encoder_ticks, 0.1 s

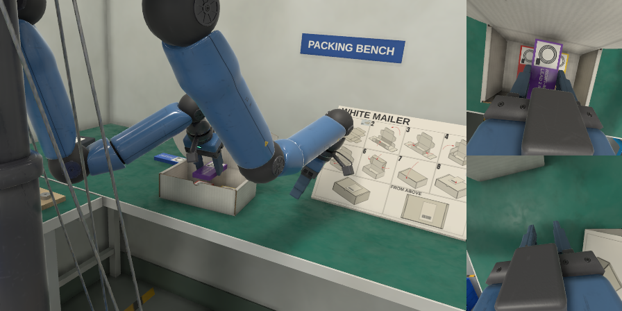R joints 9 32 71 22 -109 -103, 602 -216 56, -7 37 -93, 98 18 0, 36. L joints -35 8 113 -21 -98 38, 499 19 94, 49 9 -87, 18 -98 0, 52. Torso joints 651. Base. Camera -427 -645 502, 80 51 -31, 55 -83 6
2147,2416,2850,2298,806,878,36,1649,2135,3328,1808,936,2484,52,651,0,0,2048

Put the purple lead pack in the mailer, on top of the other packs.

2147,2416,2851,2298,805,878,36,1649,2107,3291,1810,1004,2505,42,651,0,0,2048
